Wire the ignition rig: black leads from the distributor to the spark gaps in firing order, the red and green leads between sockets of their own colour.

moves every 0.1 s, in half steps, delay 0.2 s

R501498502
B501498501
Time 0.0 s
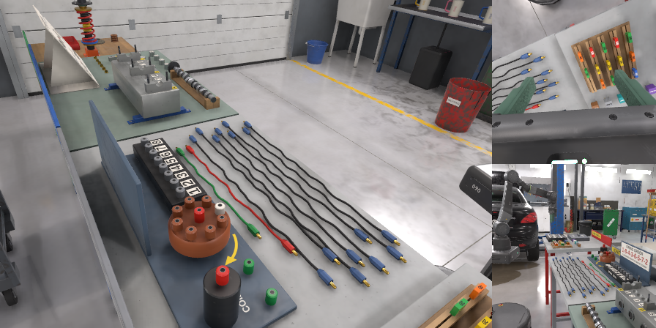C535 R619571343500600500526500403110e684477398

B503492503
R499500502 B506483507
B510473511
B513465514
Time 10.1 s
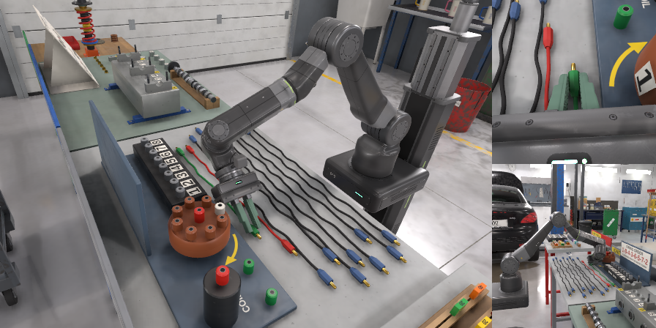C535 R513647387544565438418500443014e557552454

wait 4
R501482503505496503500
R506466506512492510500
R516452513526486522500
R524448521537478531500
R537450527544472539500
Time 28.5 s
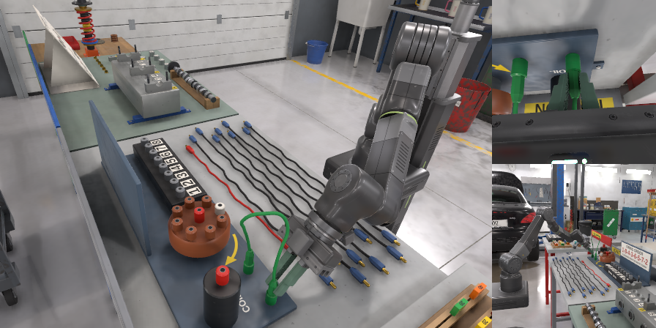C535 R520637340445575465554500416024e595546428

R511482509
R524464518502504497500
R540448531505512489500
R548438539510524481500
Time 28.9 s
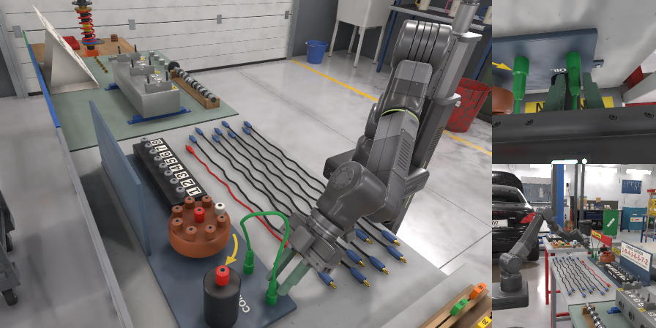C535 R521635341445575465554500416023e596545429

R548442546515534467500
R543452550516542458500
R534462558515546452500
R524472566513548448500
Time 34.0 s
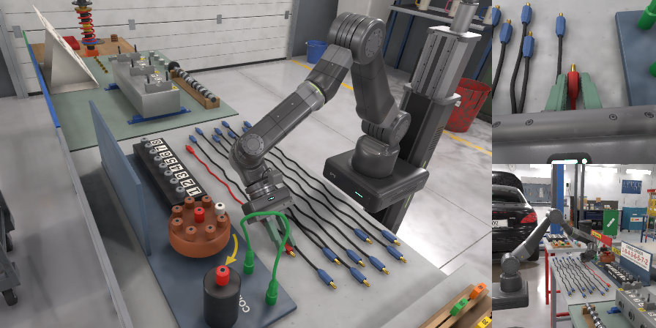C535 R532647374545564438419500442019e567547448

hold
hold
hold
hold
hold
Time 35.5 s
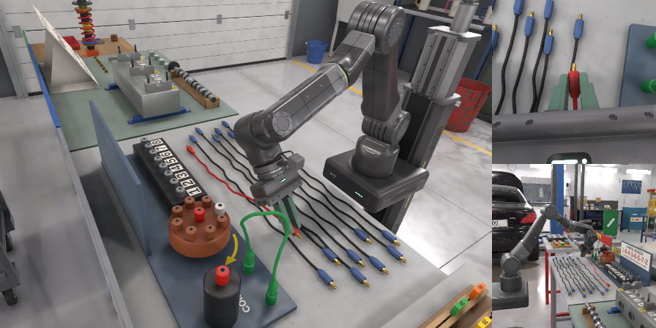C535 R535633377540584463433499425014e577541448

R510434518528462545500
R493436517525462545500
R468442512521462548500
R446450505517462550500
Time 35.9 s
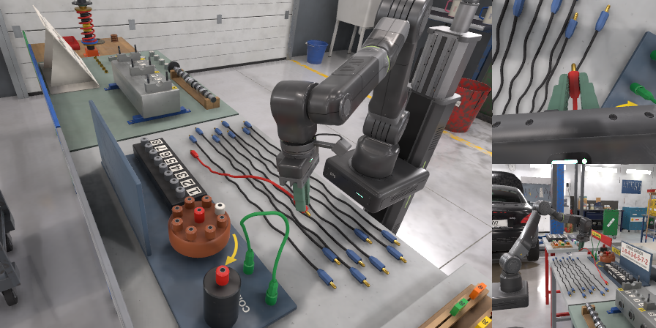C535 R537619381516598492457500410014e590534448

R431464500515462550500
R420474495511462553500
R413484493506462552500
R412488492502462552500
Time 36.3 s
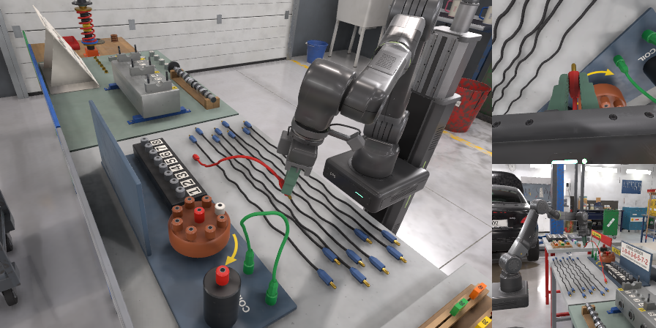C535 R525609381481598504484501401014e596533447

R407488489499462549500
R405490485496466546500
R398494483497474534500
R397500485497484522500
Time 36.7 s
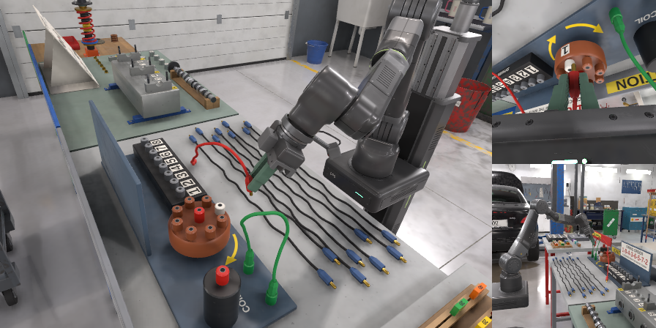C535 R506606379447585495511501401014e596533448

R411512489497492512500
R438522492
R466524497
R486520500
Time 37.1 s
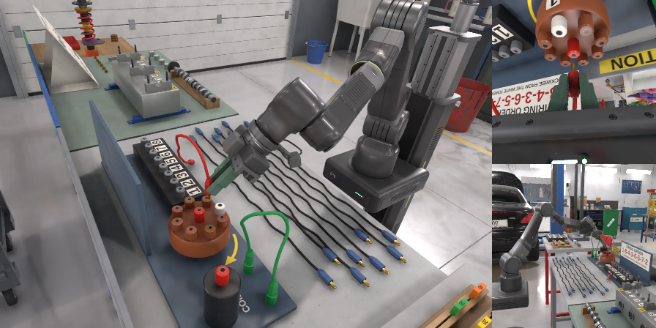C535 R486608375436576488521502402014e587537445

hold
R501502503
hold
hold
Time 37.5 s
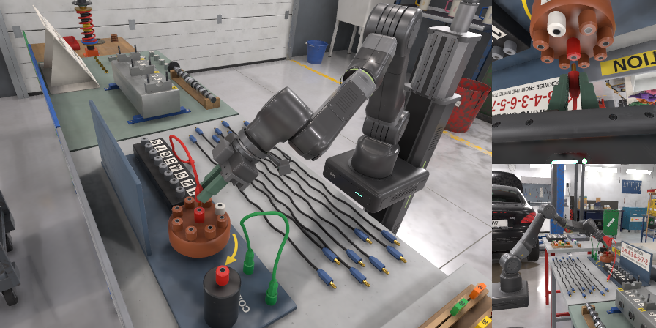C535 R483611375436576487521502402014e584540443

R502506501
R502512501502500501500
R502514501
R502512501
R501512503
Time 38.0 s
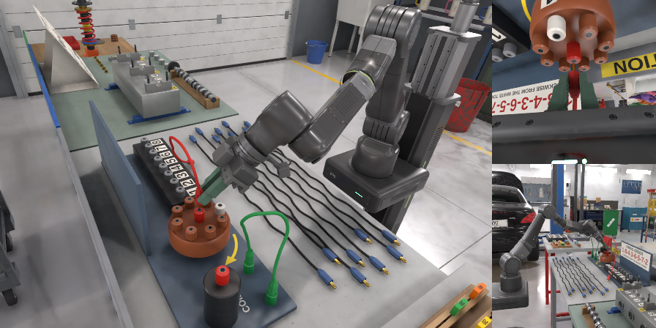C535 R483613374436576488521503402014e584541442

R501516503
R502522504
R501528503501500496500
R501536503
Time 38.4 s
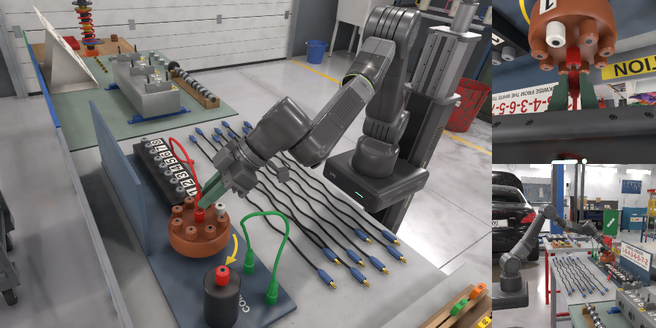C535 R483615374435575488521502402014e583541442

R501540503503500492500
R501548503
R501552503504502491500
R501552503
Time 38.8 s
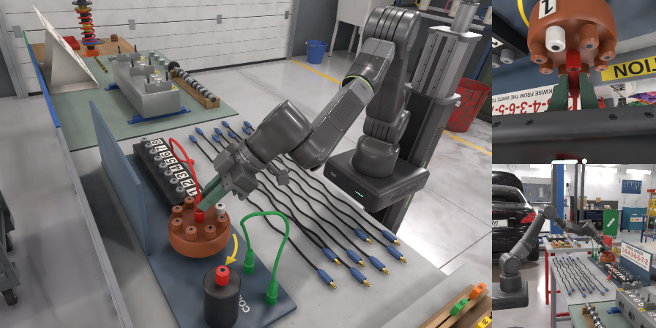C535 R483617374435574487522502402014e583542441

hold
R501532503504500491500
R501520503503500492500
R501508503
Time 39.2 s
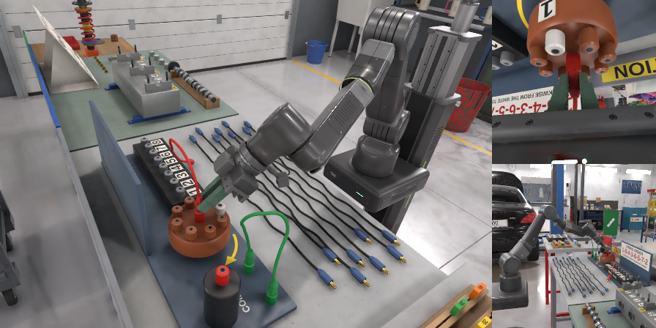C535 R483618374434574487521502402014e582542441

R502498504502500497500
R502496504
hold
hold
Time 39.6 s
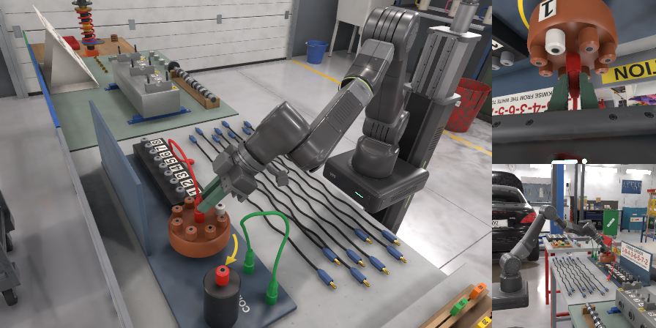C535 R483618374436576488522502402014e583542441

hold
R502496504500502500510
R502496504500502500509
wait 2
R503496502
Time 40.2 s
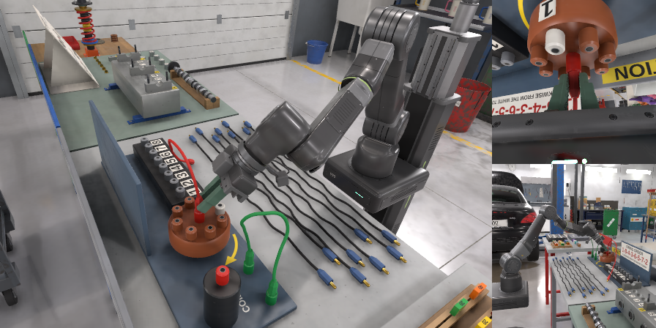C535 R483618374436576488521502402020e583542441

R511488502
R520476506501498498500
R531456518502492494500
R536440536503484488500
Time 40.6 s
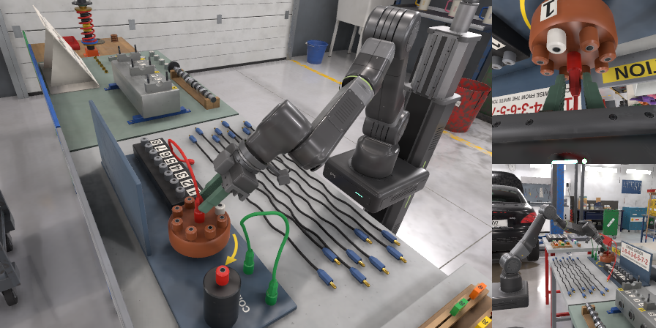C535 R484617375436576488521503402023e584541441

R526436563507474478500
R507444584511464469500
R483462602514456464500
R465480611519452464500
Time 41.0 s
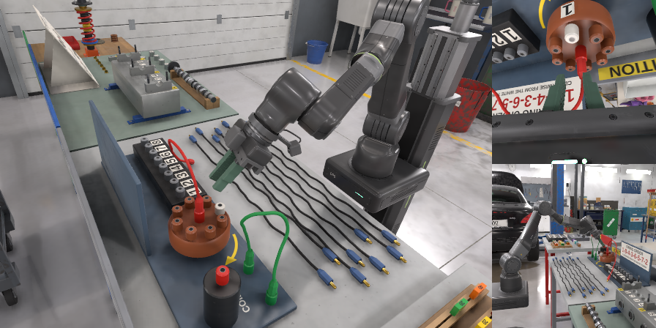C535 R490606382444581484532503405023e589534451

R454498616522452467500
R451512618526452467500
R451526618530452469500
R451538618530452472500
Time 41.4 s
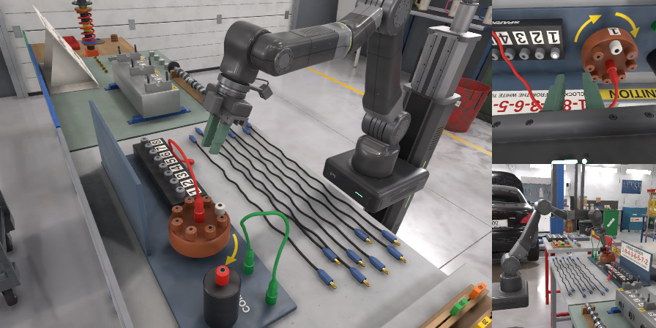C535 R484601404473594481562502422023e580533460

R454550616533452476500
R455558612535452480500
R462564597534456484500
R470568581530462487500
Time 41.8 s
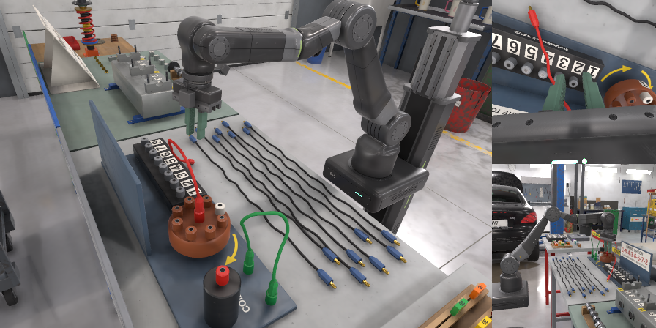C535 R473608429497600497586501449023e562544461

R482558556522474493500
R492542533514486497500
R500520514
R502506504502498501500
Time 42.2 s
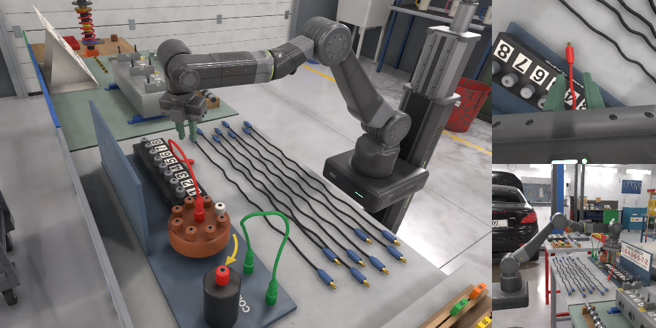C535 R466622446505598518597499475023e552554461

hold
hold
R501512503
R503530507
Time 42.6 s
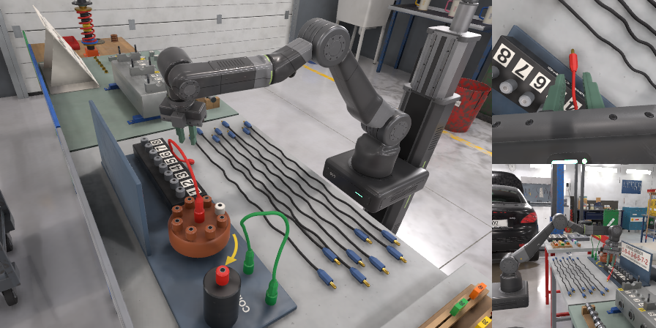C535 R466625448505598521597500478023e551554461

R504554512
R504568515
R504568515
R504556512
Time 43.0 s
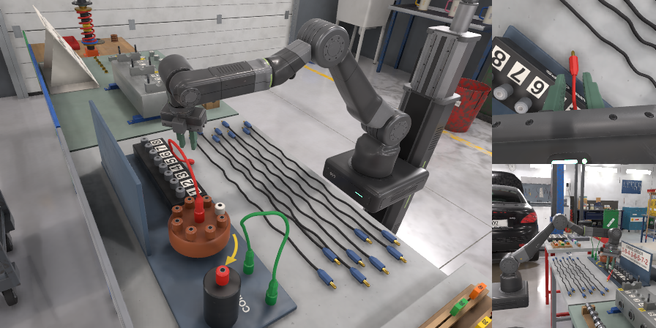C535 R466631450505598521597500478023e551555461

R504538508
R502520504
R502506501
R502502501500498500500
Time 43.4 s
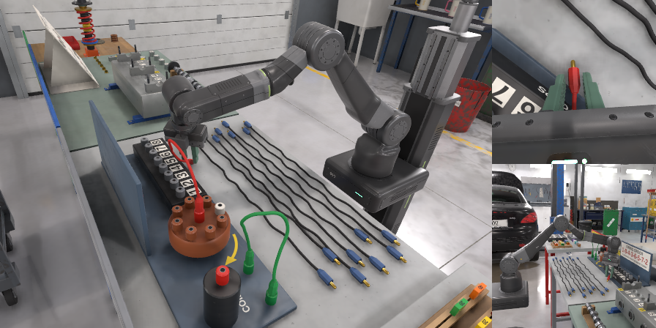C535 R467644452505598521597500477023e549557461

hold
R502498501500500500477
hold
hold
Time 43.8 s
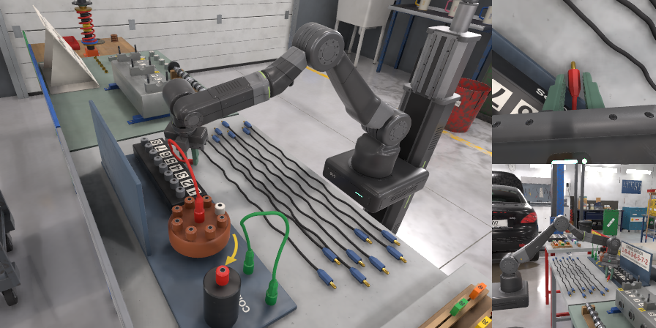C535 R467645452505598521598500478023e548557461

R503498499
hold
hold
hold
R503478495497500501500
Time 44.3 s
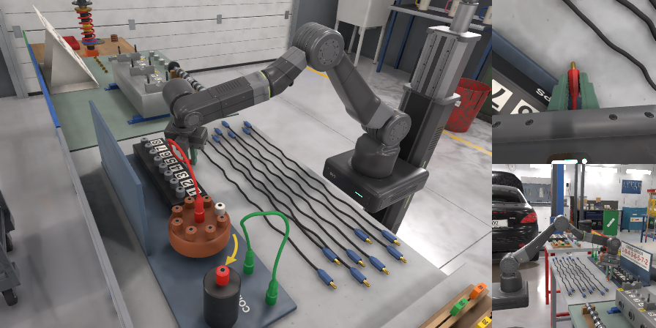C535 R467645452505598521598500478014e548557461

R506454487493498503500
R513430463485496504500
R520420434478494505500
R529420402475492505500
R538430381473492504500
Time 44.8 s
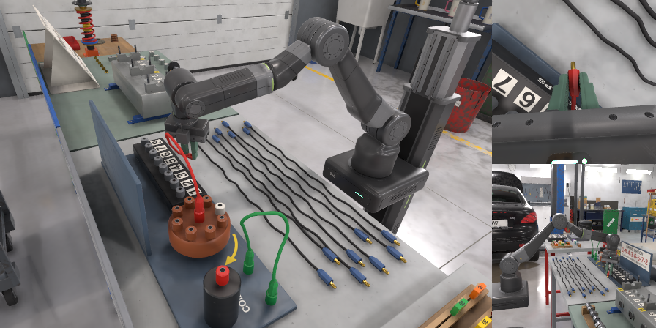C535 R468637449503599516598500479014e552553462

R541440369471490505500
R541444366469490503500
R542446364469492503500
R543450366469492503500
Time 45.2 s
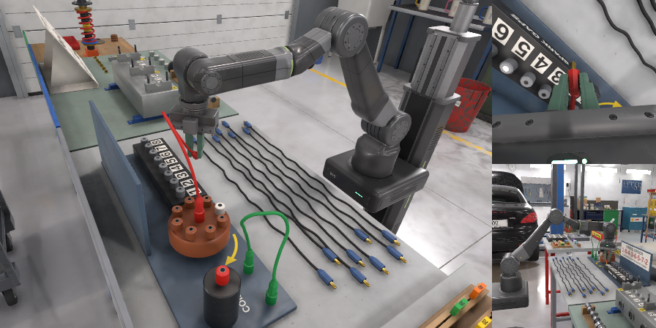C535 R475622425499600497599500485014e561546458

R543452366469492503500
R542452364469492503500
R541454362470492502500
R541456362468490501500
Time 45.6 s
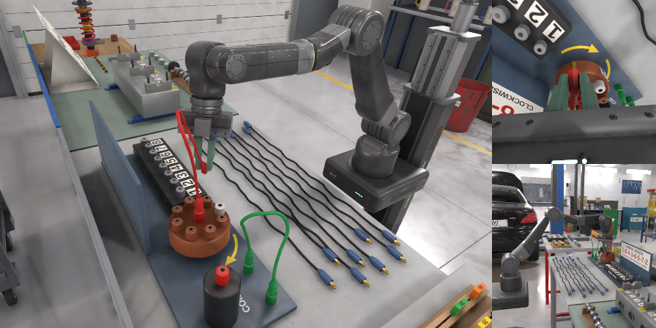C535 R484611396498597475600500492014e568544453

R538460360468490501500
R535466360468492501500
R528480363470492502500
R521496370473492501500
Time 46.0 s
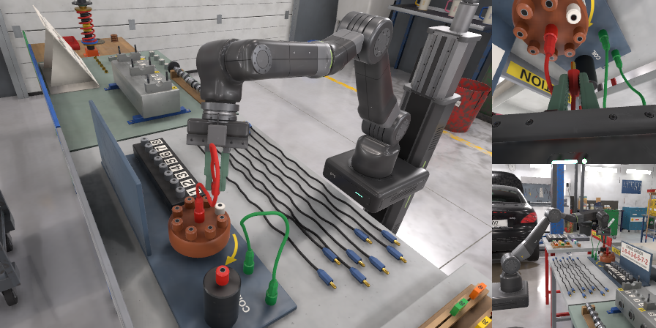C535 R492602366499589454600500498014e570547445

R513516393478494500500
R506530422484496499500
R500530460
R500524486
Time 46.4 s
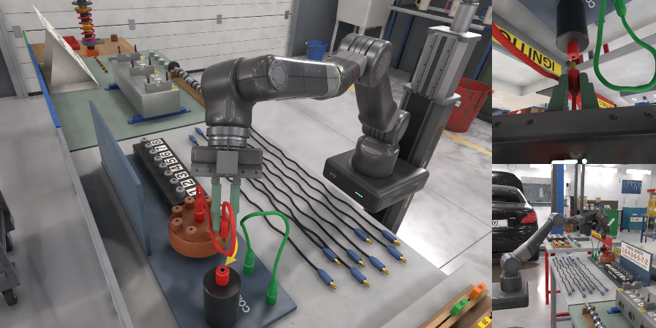C535 R497601338502579439600501504014e569557433

R501510498
hold
hold
hold
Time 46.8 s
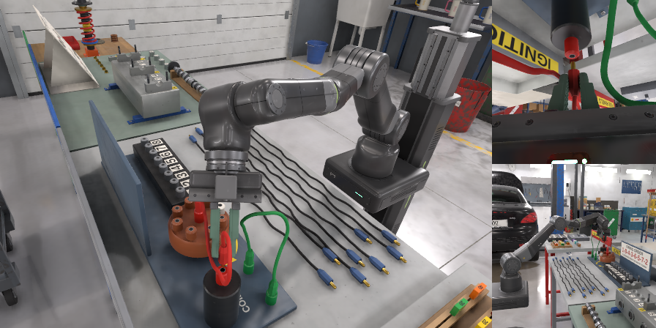C535 R497606332503576436600500504014e568561430

hold
hold
R499498504
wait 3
R502502504497500501500
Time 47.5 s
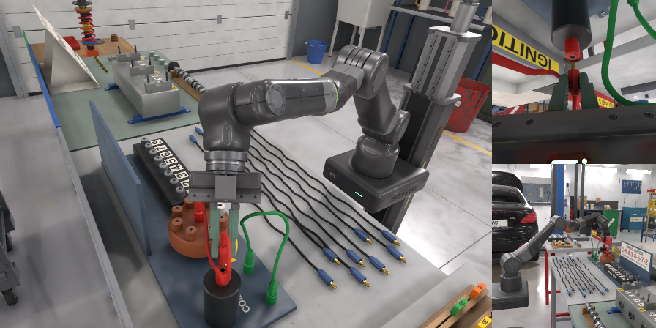C535 R497606332502577436600500504014e567561430

R501508506
R501508506497500501500
R501510503
R501512503
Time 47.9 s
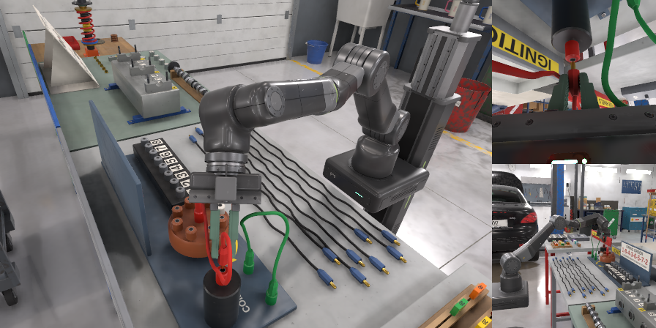C535 R497607333502576435600501504014e568560431

R501516503
R501520503
R501526503503500499500
R501534503506500499500
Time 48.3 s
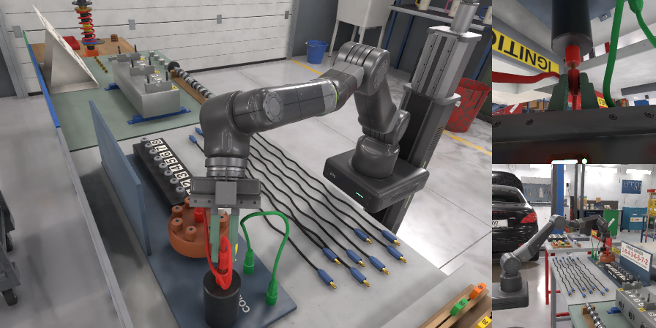C535 R497609333502575434600501504014e568560431

R501538503507500500500
R501544503
R502550501509500497500
R502546501509500497500
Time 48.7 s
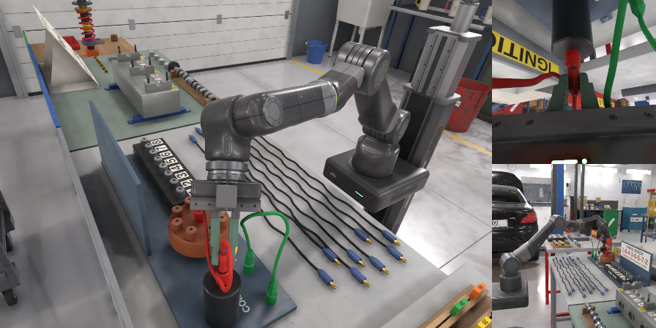C535 R497611333501574433600502504014e568560431

R501542503
R501532503508500498500
R501518503507500497500
R501506503
R501496503503500499500
